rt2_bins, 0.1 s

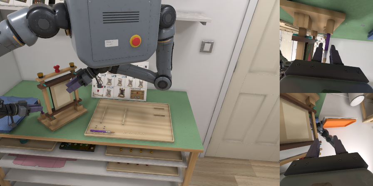R 188 189 1088, 5 86 -51, -100 7 1, 46. L 332 370 908, 41 -81 -41, 89 45 0, 26. Base. Camera -728 248 1593, 75 -40 -52, -44 -90 5

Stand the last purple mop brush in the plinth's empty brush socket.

0 128 128 128 128 128 128 129 127 130 129 128 128 128 184 128 128 128
